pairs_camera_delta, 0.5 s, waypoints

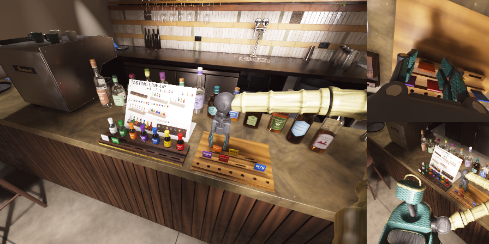R 175 105 796, 0 81 58, 95 19 -27, 58. Base. Head -16 36. Camera 617, 0 -81 -59

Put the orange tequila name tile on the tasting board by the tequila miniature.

position x=+0 y=+8 z=+5 rotation rx=+0.1 ry=-0.1 rz=+0.0 grip=-26 | base forward=+0 left=+0 turn_left=+0.0
